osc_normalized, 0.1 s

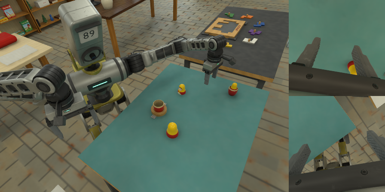R 377 -143 257, 0 0 -100, 0 -100 0, 110. L 300 535 103, 0 0 -100, 26 -97 0, 62. Base. Camera 830 -73 730, -67 28 -69, 46 88 -10

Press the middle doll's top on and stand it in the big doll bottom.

[0.000, 0.000, 0.000, 0.000, 0.000, 0.000, -1.00, -0.089, -0.120, -0.001, 0.003, -0.006, 0.106, -0.13, 0.000, 0.000, 0.000]
